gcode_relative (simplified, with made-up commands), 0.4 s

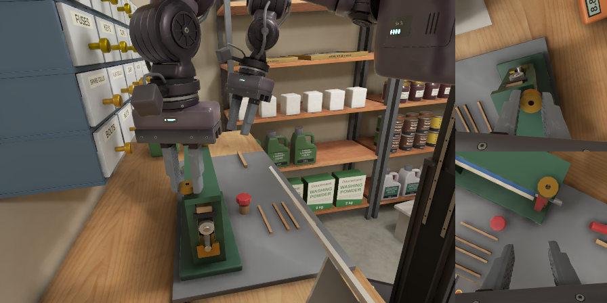R 492 -71 196, 32 12 -94, 50 -87 6, 39. L 616 150 185, 0 0 -100, 94 -35 0, 24. Base. Camera 596 495 371, -12 -92 -38, -99 16 -7

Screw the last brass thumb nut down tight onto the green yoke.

T2 G91 G1 X-0.2 Y0.7 Z0.4 A0.0 B-0.1 C-29.3 S38.6
